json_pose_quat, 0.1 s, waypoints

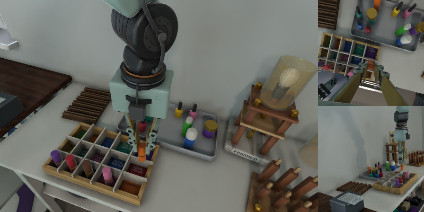R 742 -30 148, 3 1 -100, 68 -73 1, 22. Base. Camera 556 -288 589, 50 55 -67, 79 -61 9
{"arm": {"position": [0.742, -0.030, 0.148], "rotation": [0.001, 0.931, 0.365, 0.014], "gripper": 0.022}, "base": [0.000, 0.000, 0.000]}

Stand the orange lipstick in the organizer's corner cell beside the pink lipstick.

{"arm": {"position": [0.696, -0.056, 0.149], "rotation": [0.000, 0.931, 0.365, 0.003], "gripper": 0.014}}
